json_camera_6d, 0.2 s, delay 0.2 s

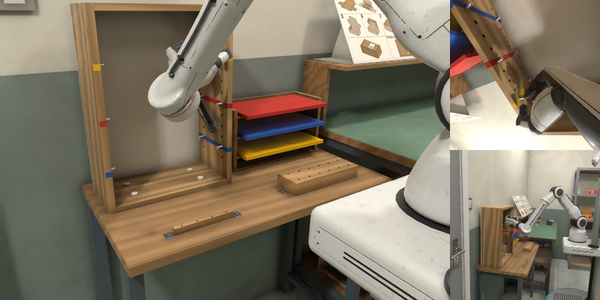R -14 -254 986, 64 -61 48, -64 -6 77, 9, tips 24 45 154, 25 89 156, 9 62 105, -14 57 94, -31 56 84. Base. Camera 480, 0 -94 -35
{"arm": {"position": [-0.014, -0.254, 0.986], "rotation": [0.439, 0.792, 0.425, -0.635, -0.060, 0.770], "gripper": 0.009, "thumb": [0.024, 0.045, 0.154], "index": [0.025, 0.089, 0.156], "middle": [0.009, 0.062, 0.105], "ring": [-0.014, 0.057, 0.094], "little": [-0.031, 0.056, 0.084]}, "base": [0.000, 0.000, 0.000]}

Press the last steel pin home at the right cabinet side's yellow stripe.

{"arm": {"position": [0.000, -0.255, 0.992], "rotation": [0.449, 0.791, 0.416, -0.618, -0.062, 0.784], "gripper": 0.010, "thumb": [0.024, 0.045, 0.154], "index": [0.024, 0.090, 0.161], "middle": [0.009, 0.062, 0.105], "ring": [-0.014, 0.057, 0.094], "little": [-0.030, 0.056, 0.084]}, "base": [0.000, 0.000, 0.000]}
